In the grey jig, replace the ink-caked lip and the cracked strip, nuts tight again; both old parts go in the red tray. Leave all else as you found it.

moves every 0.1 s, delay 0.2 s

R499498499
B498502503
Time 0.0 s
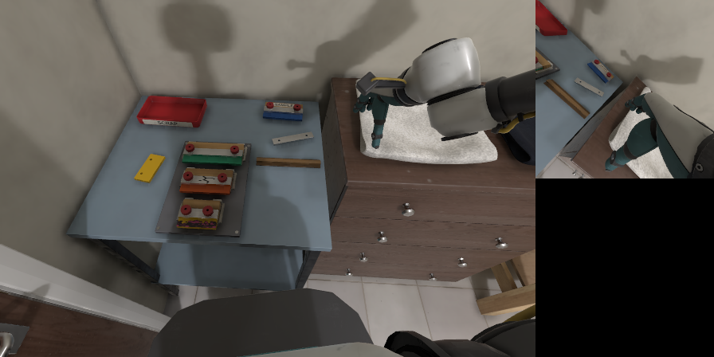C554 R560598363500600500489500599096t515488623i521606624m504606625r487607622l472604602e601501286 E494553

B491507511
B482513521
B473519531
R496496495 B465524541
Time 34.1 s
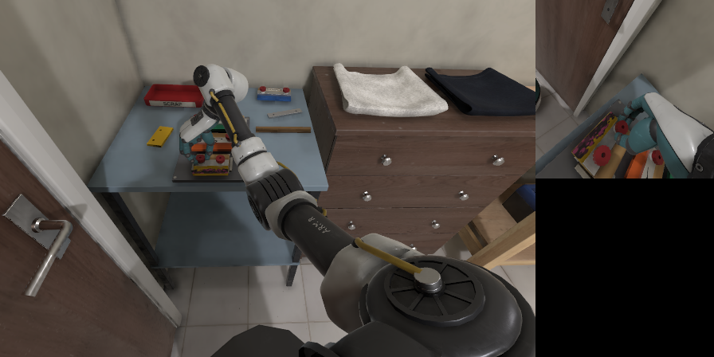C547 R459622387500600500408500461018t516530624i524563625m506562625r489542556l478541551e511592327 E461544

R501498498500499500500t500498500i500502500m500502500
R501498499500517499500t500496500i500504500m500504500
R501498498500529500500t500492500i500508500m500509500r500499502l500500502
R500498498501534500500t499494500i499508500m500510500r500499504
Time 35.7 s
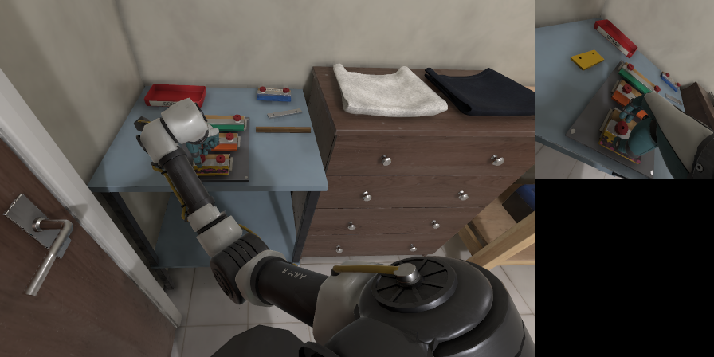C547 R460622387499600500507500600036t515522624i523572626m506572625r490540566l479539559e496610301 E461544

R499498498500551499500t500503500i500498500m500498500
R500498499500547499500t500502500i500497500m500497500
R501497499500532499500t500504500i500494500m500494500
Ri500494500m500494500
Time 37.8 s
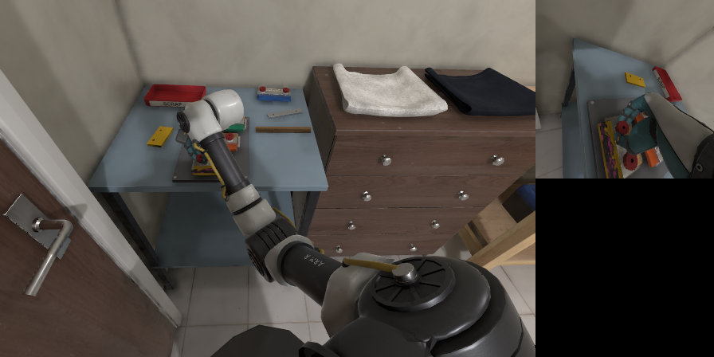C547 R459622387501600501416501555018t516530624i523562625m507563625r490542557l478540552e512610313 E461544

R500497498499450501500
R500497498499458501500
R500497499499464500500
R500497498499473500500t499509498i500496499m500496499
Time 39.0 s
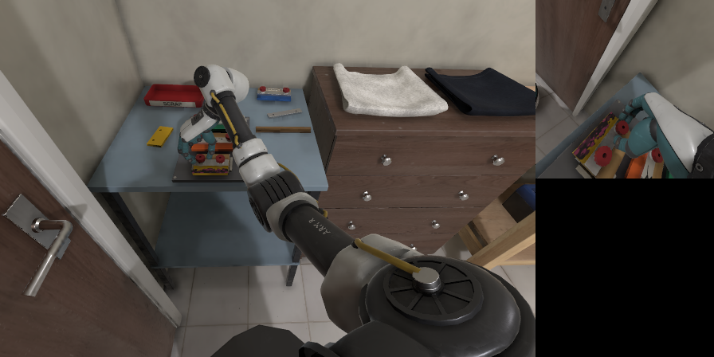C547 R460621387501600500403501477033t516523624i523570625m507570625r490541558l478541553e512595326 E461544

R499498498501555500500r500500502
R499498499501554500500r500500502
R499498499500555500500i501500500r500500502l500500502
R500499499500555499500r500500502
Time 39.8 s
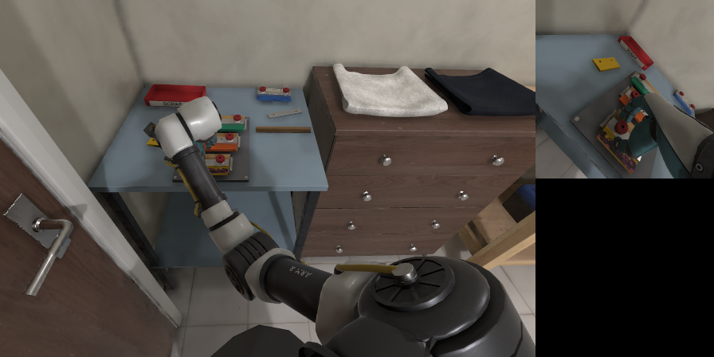C547 R460621387499600500479500598036t515522624i524572625m507572625r490540565l479538559e499611303 E461544

R499498498500553499500t500507500i500492500m500492500
R499498498500551499500t500511500i500488500m500488500
R500498499500546499500t500508500i500492500m500493500
R501497499501531499500t500504499i499499499m500499499
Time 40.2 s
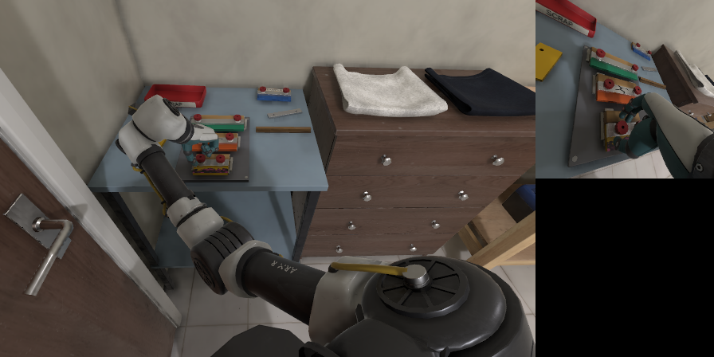C547 R460622387500600500557500582032t515523624i524570625m507570625r490540566l478539560e487601304 E461544

Rt502510497i498497498m499496497r500501498l501500498
R500498498500502500500t503518494i498494497m499493496r500500497
Ri499492498r500500497l501500497
R500497499t503517495i499491498m500493498r500500497
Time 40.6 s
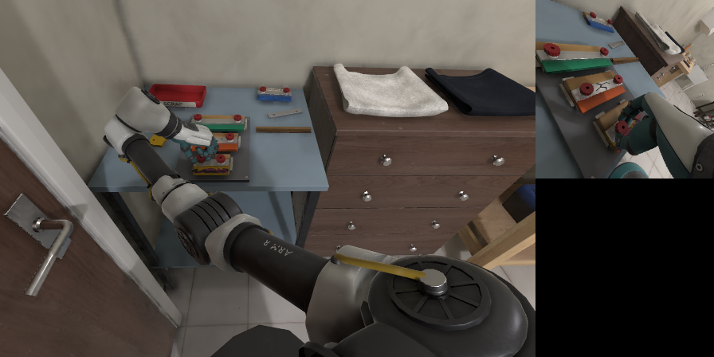C547 R460622387501600500587499549020t514529624i524564625m506564624r490540565l479539559e483590309 E461544

Rr500500497l501500497
Rm500492497r500500497
Rm500492497r500500497l500500498
R500498499500488501500i499491497r500501497l500500498
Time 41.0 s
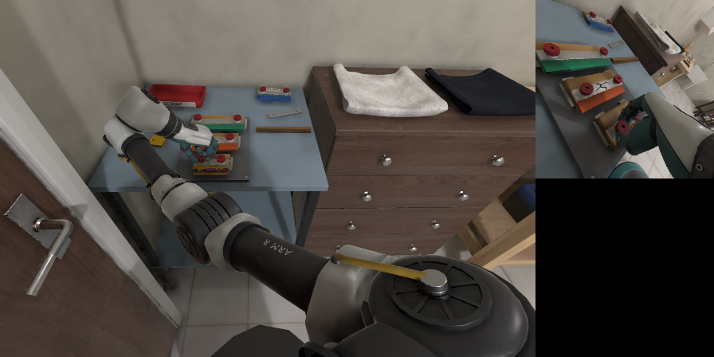C547 R460621387501600500587499549018t515531623i524564625m506563624r490540561l479539556e483590310 E461544

R499498499500469501500
R499499498500455500500r500501498l500501498
R500499499500449500500
R500498499500448500500
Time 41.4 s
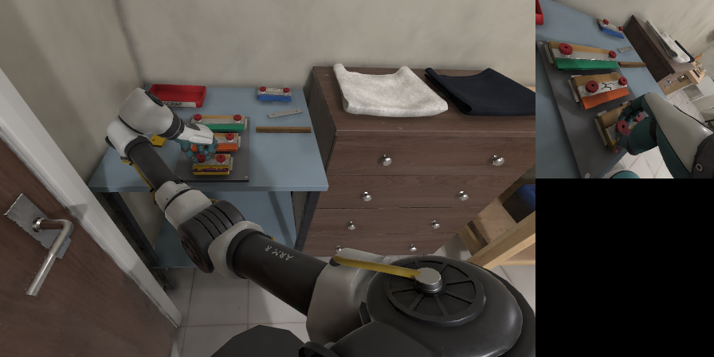C547 R460621387500600500575500566018t515530624i524563625m506563624r490541558l479539553e485596307 E461544

R500498499500448500500r499501499l500501499
R500498499500448500500
R500498499500448500500
R499498498501447500500
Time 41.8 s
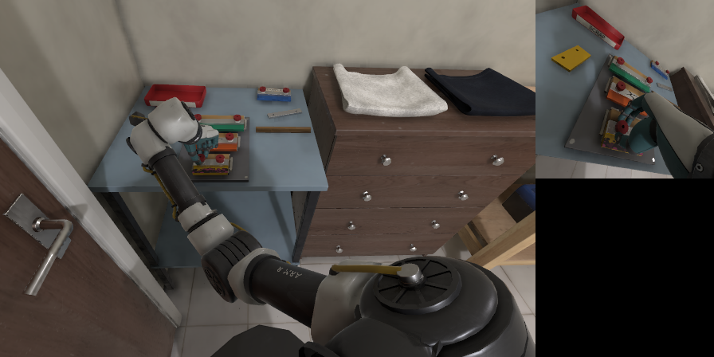C547 R460622387500600499508501600018t516530624i524563625m506562624r490541557l479541551e494609301 E461544

R499497498500448500500t500518495m500494498r500501499l500501500
R500498498499447500500
R500498498499448501500
R500498498499448501500
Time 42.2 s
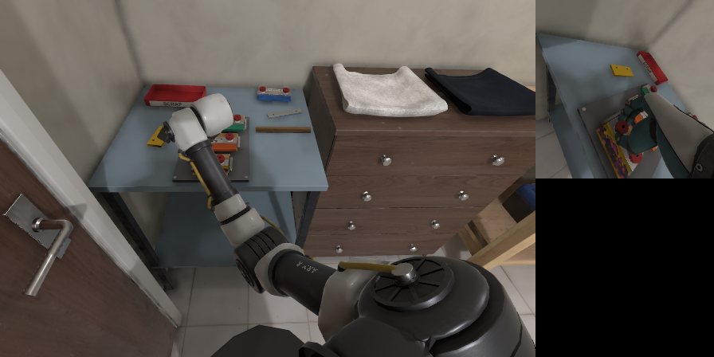C547 R459621387501600500436501577018t515530624i524563625m506562624r490542556l478541551e507612308 E461544

R500498498499447500500
R500497498499458500500
R500495498500477501500
R500494498
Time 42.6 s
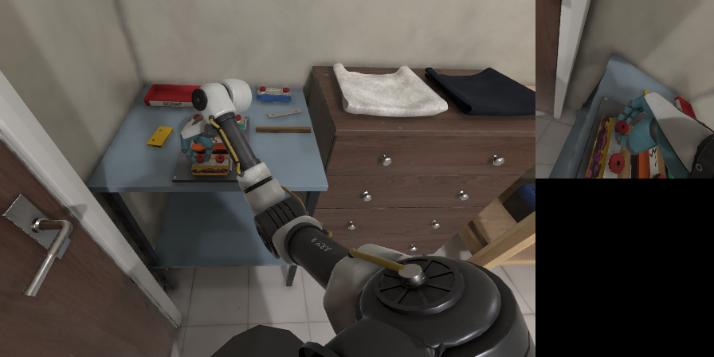C547 R459621387501600500401501510018t514530624i524563625m507563625r490543556l478542551e514603321 E461544

R500491498
R500489499t503517494m499492497
R500490499
R500492499
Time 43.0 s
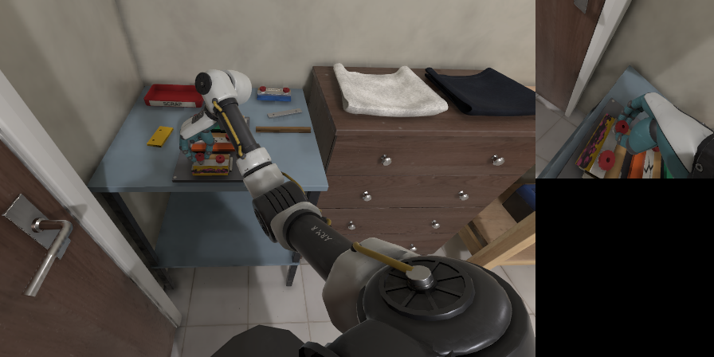C547 R459619387500600500401500490018t514530624i524563625m507563625r490543556l478542551e514598325 E461544

hold
hold
hold
hold
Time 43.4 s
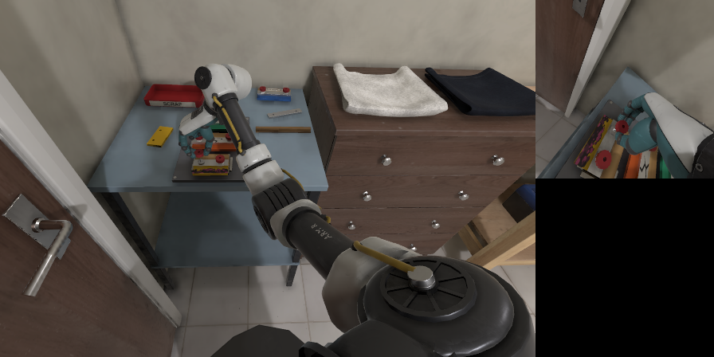C547 R459617387500600500401500490018t515531624i524564625m506563625r490543556l478542551e513597325 E461544

hold
R498496498500502500500
R494494498500505500500
R484491500500512500500
R473490501500520500500
R460491502500529500500
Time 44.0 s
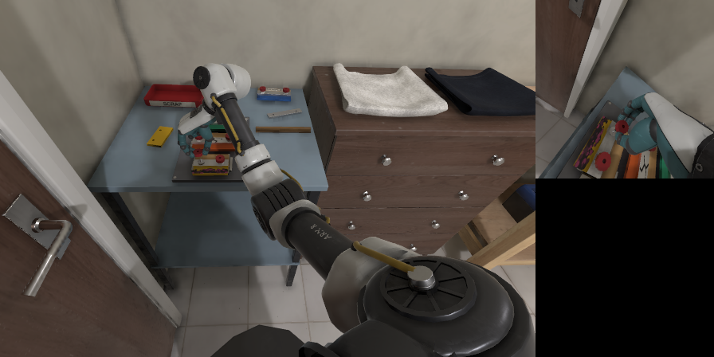C547 R458616387500600500400500493018t515531624i524564625m506563625r490543556l478542551e512597325 E461544

R452494503501536500500
R448497503501540499500
R448502502501540499500
R456507502501533500500
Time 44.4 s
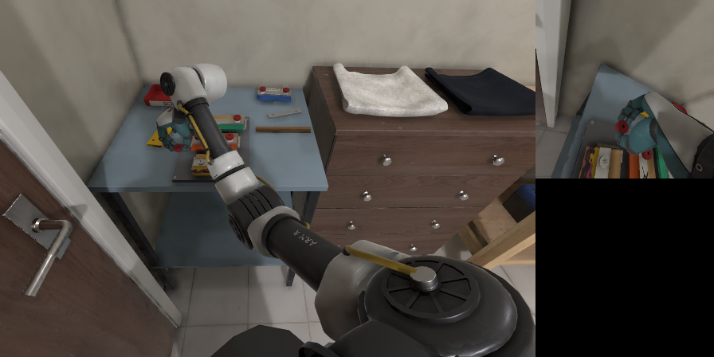C547 R443613388500600499406500533018t515531624i524564625m506563625r490543556l478542551e499596319 E461544

R467514502501526500500
R480521501501517500500
R490527499501509500500
R497527499
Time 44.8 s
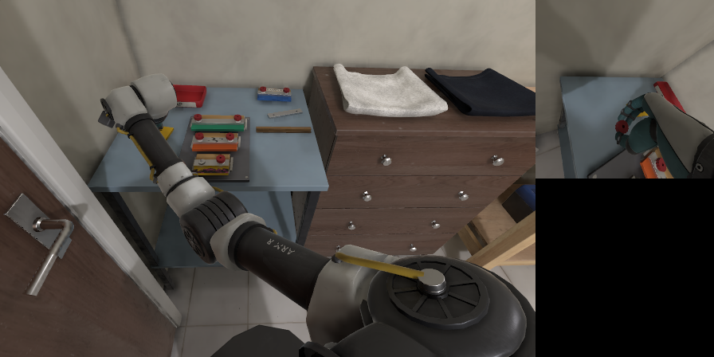C547 R425617390500600499433501574018t515531624i524564625m506563625r490543556l478542551e484590310 E461544

R499524499
R500518499501500500500
R501512498t501513496i498493498m500494497
R501506498t500504499i499498499m500498499
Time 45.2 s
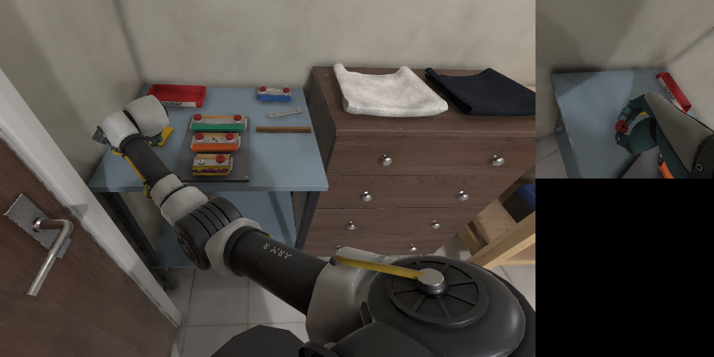C547 R422628390500600499439501579018t515531624i524564625m506563625r490543556l478542551e483592308 E461544

R500502499t500499500i500501500m500501500
R500500499t500497500i501503500m500503500
Rt500496500i501505500m500505500
Rt500492500i500509500m500509500r500499504l501498503
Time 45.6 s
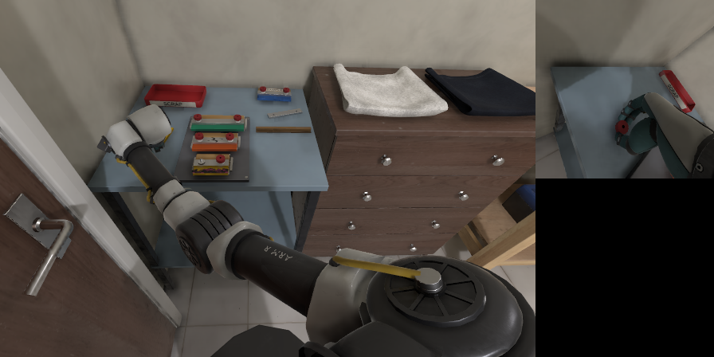C547 R422633390500600500439500579020t515529624i524565625m506563625r490543556l478542551e483593308 E461544

Rt500491500l500499503
Rt500491500i499506500r500498506l501498505
Rt500495501i499503501r500499503l500499503
Rt500500501m501500501
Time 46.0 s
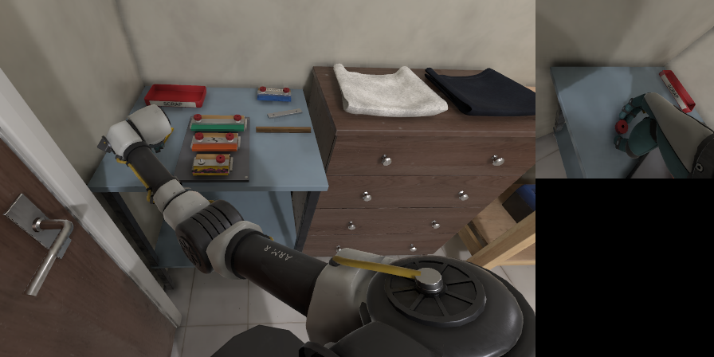C547 R422633390500600500439500579035t515522624i524573625m506572625r490542559l478541553e483593308 E461544

R500496499i500500501r500500505l501499504
R500492499t501510499i500497500m500497500r500500504l501500503
R500484499t500502500i500498500m500500499r500500502
R500477498m500501500r500500501l500500501
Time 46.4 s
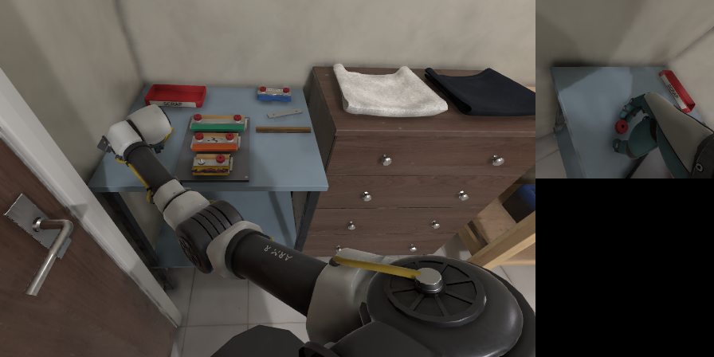C547 R422632390500600500439500579040t515519625i523575626m506573626r490540563l478539557e483593308 E461544

R500470498
R502468498500502500500
R509470498500508500500
R517476498500516500500
